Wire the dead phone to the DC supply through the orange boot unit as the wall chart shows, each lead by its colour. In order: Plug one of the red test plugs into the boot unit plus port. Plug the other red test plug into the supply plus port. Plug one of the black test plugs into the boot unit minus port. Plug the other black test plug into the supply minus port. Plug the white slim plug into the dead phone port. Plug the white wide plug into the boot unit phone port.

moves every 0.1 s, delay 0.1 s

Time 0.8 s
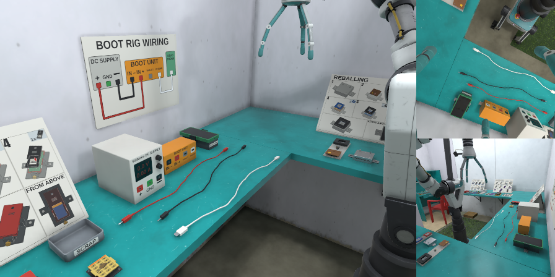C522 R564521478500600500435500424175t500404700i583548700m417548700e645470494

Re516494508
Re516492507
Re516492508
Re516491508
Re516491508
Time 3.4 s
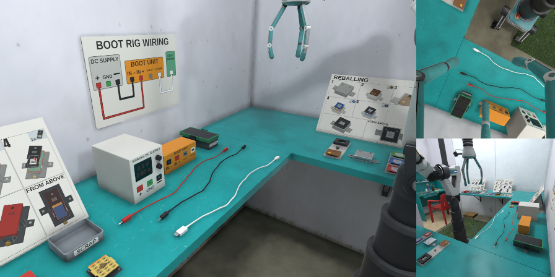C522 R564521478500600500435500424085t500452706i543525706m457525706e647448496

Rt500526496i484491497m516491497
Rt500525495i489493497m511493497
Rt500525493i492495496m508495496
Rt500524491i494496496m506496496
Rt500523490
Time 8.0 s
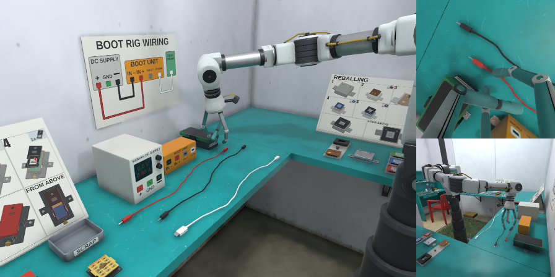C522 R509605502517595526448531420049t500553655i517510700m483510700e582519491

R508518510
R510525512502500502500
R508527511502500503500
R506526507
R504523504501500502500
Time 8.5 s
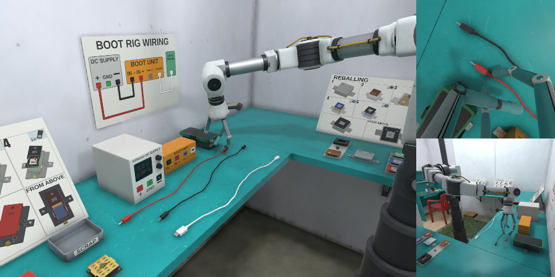C522 R512615507514595528447531421049t500553655i517510700m483510700e586523493

R501519501
R501515499
R500509499
hold
R500505500i502504502m500501500
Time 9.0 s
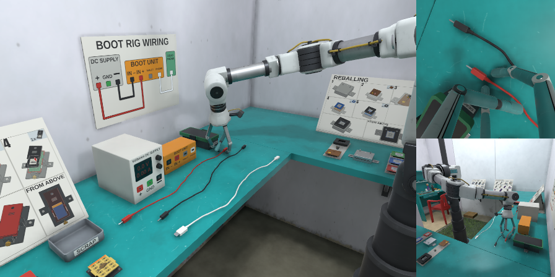C522 R512619507513595528447531421048t500553655i517508699m483509699e586526493

Ri502506502
Ri503508503m499502500
Ri503509504
Ri479491493m521489492
Ri478490492
hold
Ri489498495m509499497
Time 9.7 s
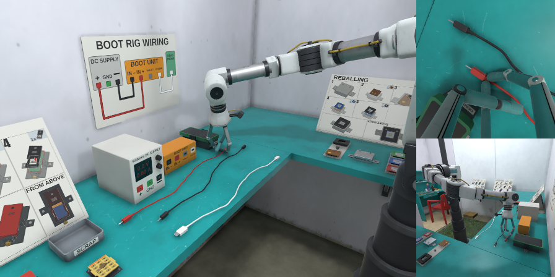C522 R512620507513595528447530421031t500553655i506502695m494501695e586526493

Ri487499495m508501498
Ri487498495
Ri487497495
Ri486496495
hold
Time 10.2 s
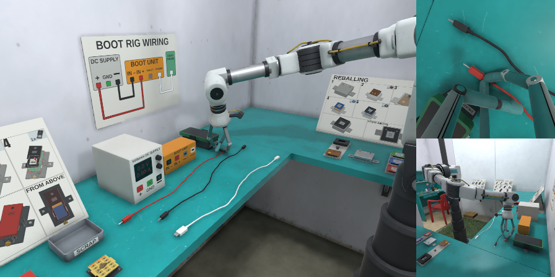C522 R512620507513595528447531421030t500553655i504501694m494501695e586526493

hold
R500491498
R499481498
R498472496500495500500
R498468493500491500500
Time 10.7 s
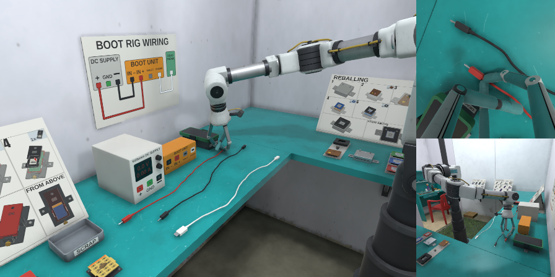C522 R512616507513595528447531421030t500553655i503501695m493501695e587523494

R498469489500487500500
R497472489500487500500
R498482491500490500500
hold
hold
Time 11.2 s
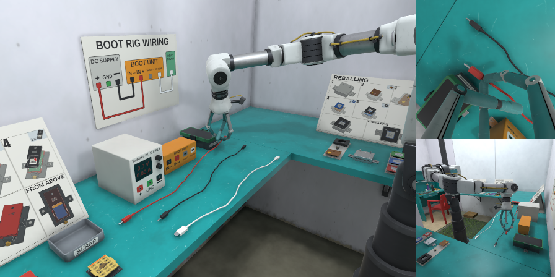C522 R511605504508595530460531413030t500553655i503501695m493501695e589518497

hold
hold
hold
R496499488500493500500
R493498478500485500500
R490497470501480500500
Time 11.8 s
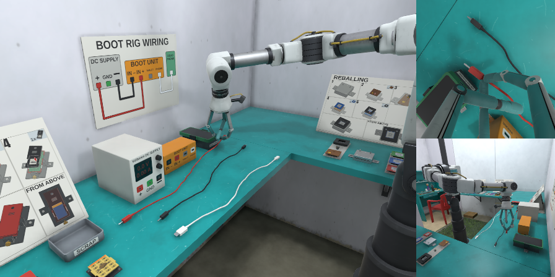C522 R510604501505595530467530411030t500553655i503501695m493501695e589518497

R490496469501478500500
R489497468500478500500
R489497469500478500500
R489498469500478500500
R489498469500478500500
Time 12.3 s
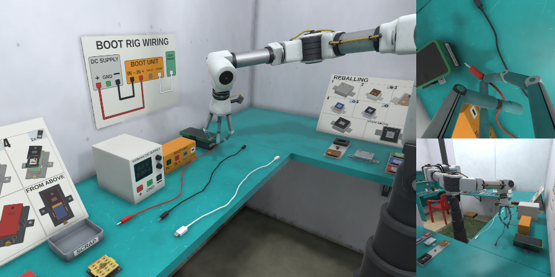C522 R504603489495595531498531405030t500553655i503501695m493501695e587517495

R489499469499477500500
R490499469499477500500
R489500469500478500500
R489501469500478500500
R488502470500478500500
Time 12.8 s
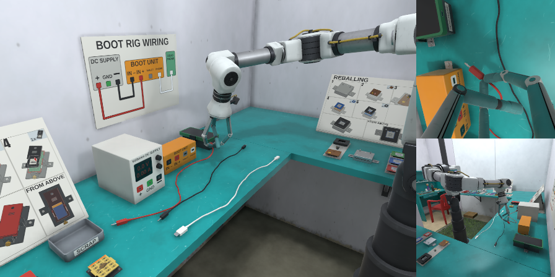C522 R499602475485595528529531410030t500553655i503501695m493501695e585517494

R488503470500478500500
R487504471500478500500
R486506472500478500500
R485508473500478500500
R483510476500478500500
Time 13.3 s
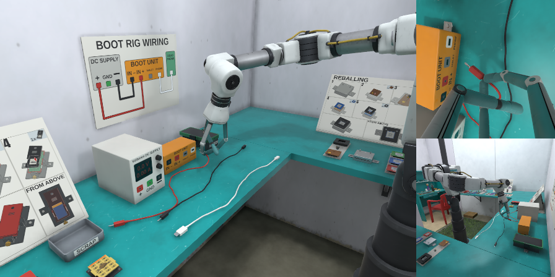C522 R493604463477595521557531424030t500553655i503501695m493501695e581518491

R480513483500478501500
R478515490500479501500
R479514500500484500500
R482511505500489500500
R488506505
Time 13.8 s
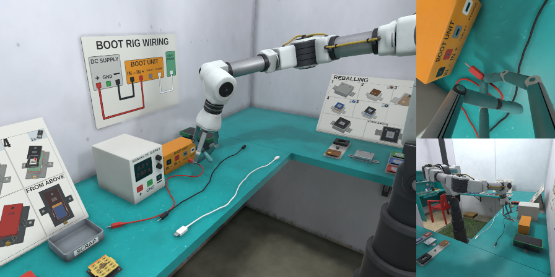C522 R484609460473595514576531442030t500553655i503501695m493501695e578521488

R494503502
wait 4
R500501499
hold
hold
R494501505500497500500
R488502510500494500500
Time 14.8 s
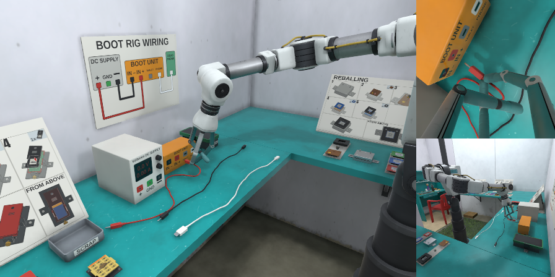C522 R482610461472595514577531444030t500553655i503501695m493501695e578522487

R485502512
R487501509
R489500507
R490500506501501501500
R490501506500503501500
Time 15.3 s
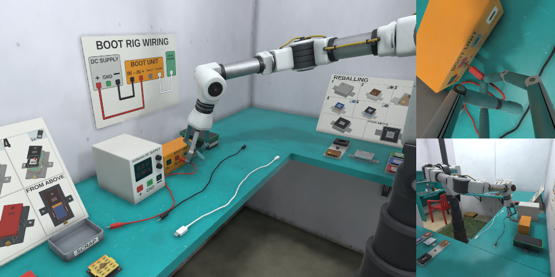C522 R477610465471595512580531448030t500553655i503501695m493501695e577522486

R490501506500504500500
R489500508500506500500
R489500509501506500500
R489499509501505501500
R489499511501504501500i488489493m510492496
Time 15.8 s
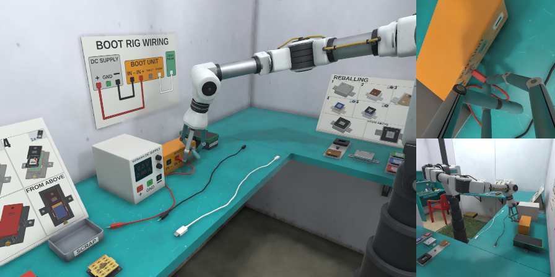C522 R474610467473595514576530443036t500553655i503508696m492509696e574523483

R490499510
R491499509i488486493m510490496
R492498508
hold
R494498507
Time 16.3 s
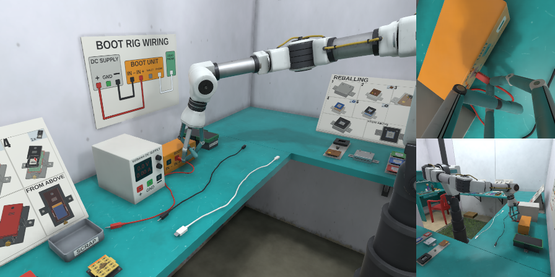C522 R472609469473595514575530441042t500553655i503513696m492514697e573522482

R495499505
R499502500
R502504497
R506506493
R509506491
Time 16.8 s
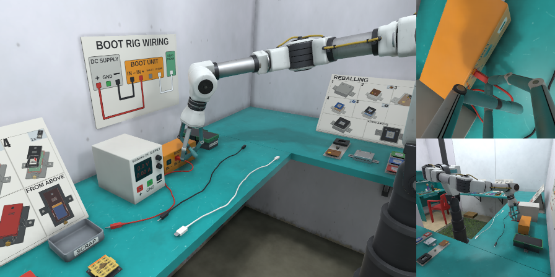C522 R473609468472595515575531441035t500553655i503507696m492508696e574522483

R507505493
R505503495i486496494m509500498
Ri485498494m510504498
Ri484498493
Ri484497493
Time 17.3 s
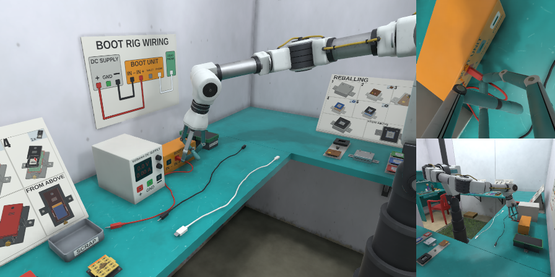C522 R475610467472595515574532441030t500553655i502499695m492500695e575522484

Ri483497492
Ri513508502m490506499
Ri512507501m492505498
Ri513507501m491505497
Ri511506502m492505501
Ri505504503m497504505
Ri502502503m502502504
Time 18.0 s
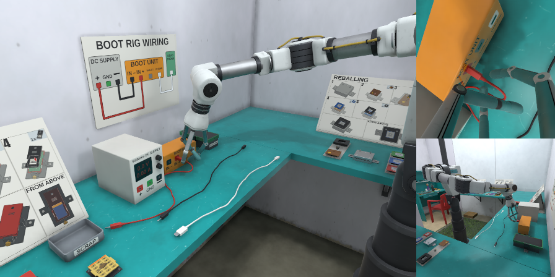C522 R475611466472595515574531441050t500553655i518509696m481508694e575522484

Rm503501504
Ri498500501
hold
hold
hold
R508492492e511492513
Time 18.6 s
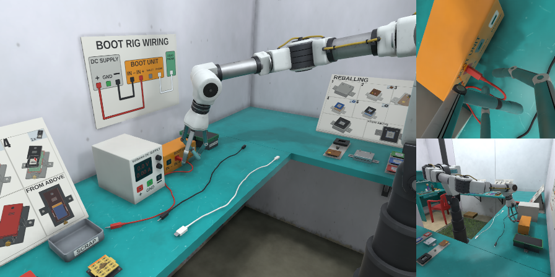C522 R475611467472595515574531441049t500553655i517510699m482510699e575522484

R516484484500499499500
R525476475501495499500
R531474470502491498500
R532475467502489498500
R530477467502488498500
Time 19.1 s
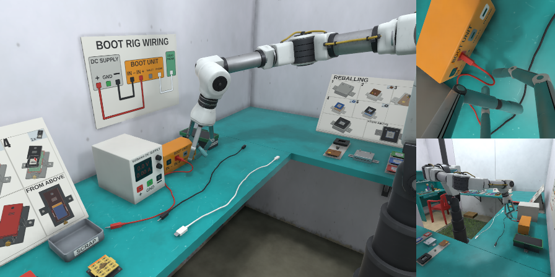C522 R483602458472595515578531446049t500553655i517510699m483510699e578516489

R527482469502489498500
R522486473502491498500
R514492482502494498500
R507497490
R502500496500499499500
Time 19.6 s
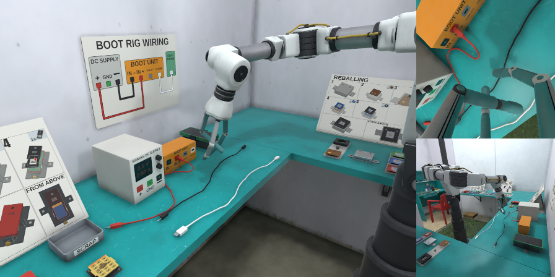C522 R493596447472595514585531458049t500553655i517510699m483510699e579512490

hold
hold
B500501500
B500509500
B500524500
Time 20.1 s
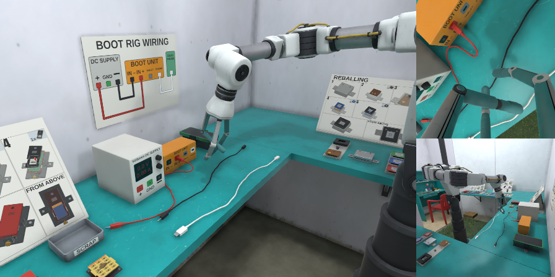C522 R493596447472595513586531459049t500553655i517510699m483510699e578512489

B500539500
R495501492 B500549500
B500552500
B500548500
B500536500
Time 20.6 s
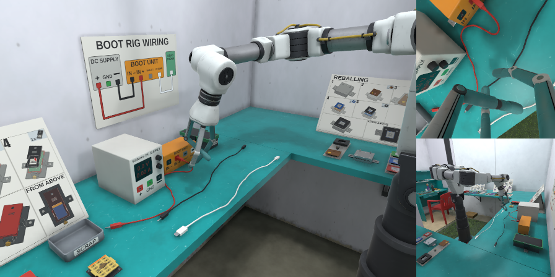C522 R477596428473595513586531459049t500553655i517510699m483510699e560512469

B500521500
hold
hold
hold
hold
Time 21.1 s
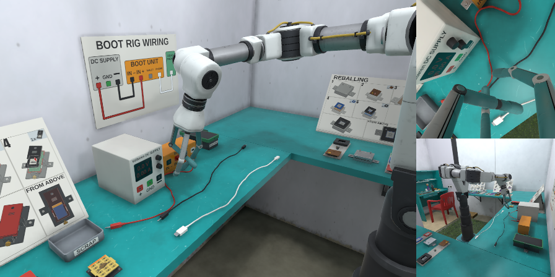C522 R473595424472595513586531459049t500553655i517510699m483510699e561512468

hold
hold
hold
hold
hold
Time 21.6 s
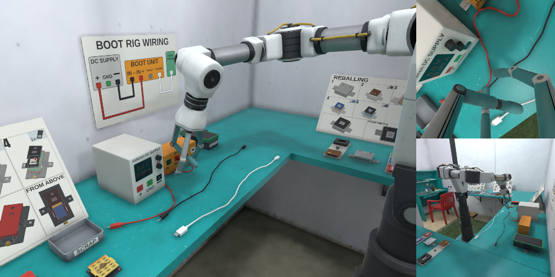C522 R473595422472595513586531459049t500553655i517510699m483510699e558512466

hold
R493502490500494500500 B500500500
R486504481500488500500
R477507471500481500500
R471509466500476500500
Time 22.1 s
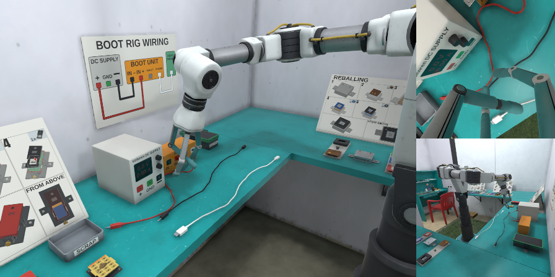C522 R470596419471595511589530466049t500553655i517510699m483510699e555513463

R467511464500473500500
R465512464500472501500
R465512466500473501500
R467513469500475501500
R470512473500478501500
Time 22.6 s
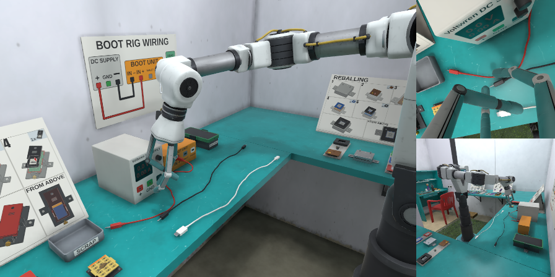C522 R456600404470595499595530503049t500553655i517510699m483510699e546518452

R473511477500480501500
R476510480500484501500
R480509483500488501500
R487506489500493501500
hold
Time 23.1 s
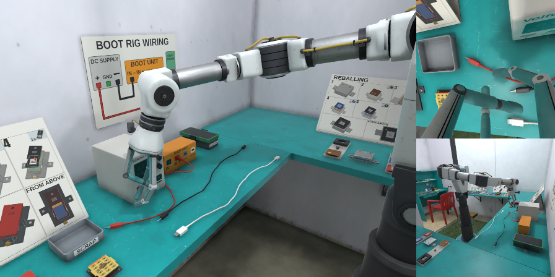C522 R445605395471595491591530527049t500553655i517510699m483510699e540522442

hold
R499501498
hold
hold
R494510498501499500500
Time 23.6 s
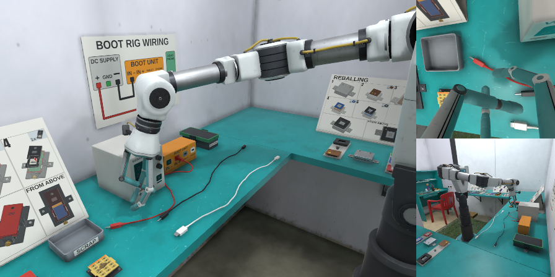C522 R444605394470595491591531528049t500553655i517510699m483510699e540523442

R488518496500498500500
R485526495500497500500
R485528495500497500500
R489527497501497500500
R493524498
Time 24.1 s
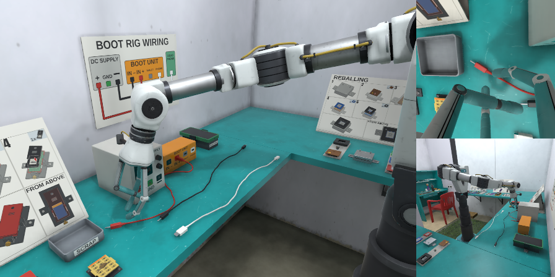C522 R439613393471595490590531531049t500553655i517510699m483510699e537528434

R496520498
R498515499
R499510499
hold
R499505499500500500500i501501501m500501501
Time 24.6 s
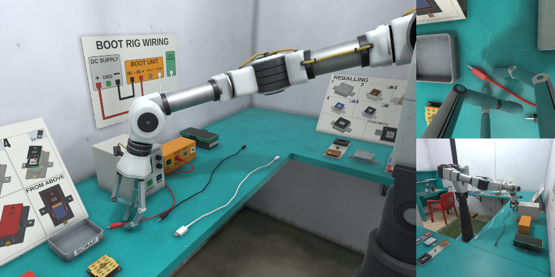C522 R438619392471595490589531532048t500553655i517509699m483509699e537531432

R499505499i501502502m500502502
Ri502503503m500503503
Ri502504503m499504503
Ri479489492m521489492
hold
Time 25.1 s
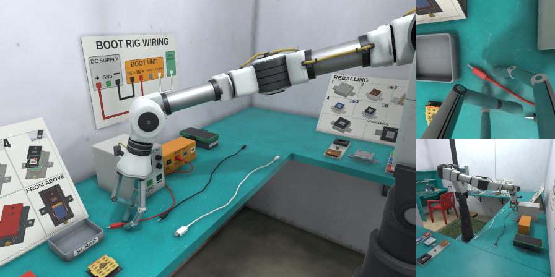C522 R438619393471595490589531533043t500553655i514508699m487508699e537531431

hold
Ri488498496m512498496
Ri487498495m513498495
Ri486497494m514497494
Ri485496494m515496494
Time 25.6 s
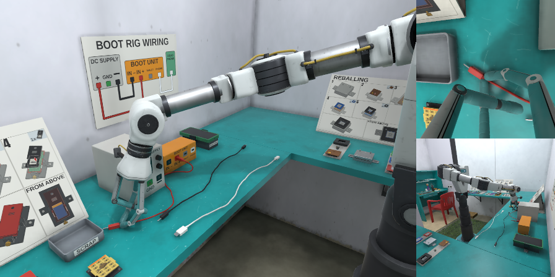C522 R438620392471595490589531533031t500553655i506500695m494500695e537531431

Ri485496494m516495494
Rm515496494
hold
hold
R500492499
R501482499
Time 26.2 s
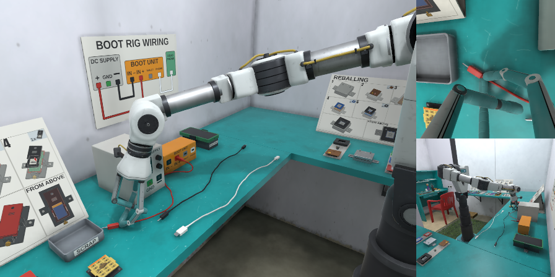C522 R438620392471595490589531532030t500553655i506499695m496498695e537531432

R503472500500504500500
R505469500500509500500
R507469501500513500500
R509473501500513500500
R507483502500510500500
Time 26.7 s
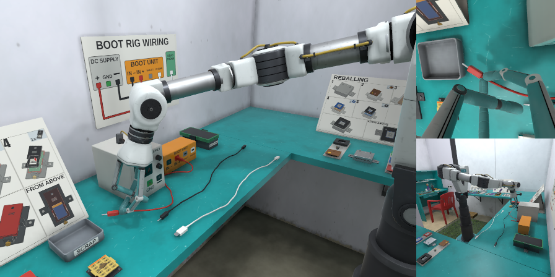C522 R440608393470595493592531523030t500553655i506498695m496498695e538523438

R504492500
R501499499500502499500
hold
hold
hold
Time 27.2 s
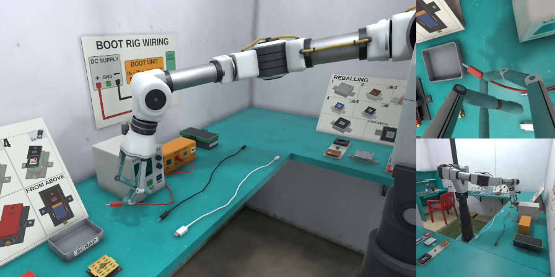C522 R441605394470595495594531517030t500553655i506498695m496498695e538522439

hold
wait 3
R507500501500507500500
R515499504500515500500
R521498507500521500500
R523498508501522500500
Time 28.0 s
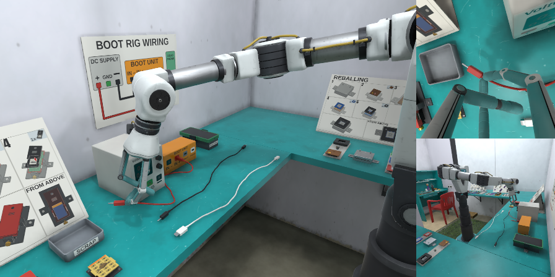C522 R445604396469595499595531504030t500553655i506498695m496498695e540520442

R523499508501522500500
R523500508500522500500
R523502508500523500500
R523503509500523500500
R522505509500523499500
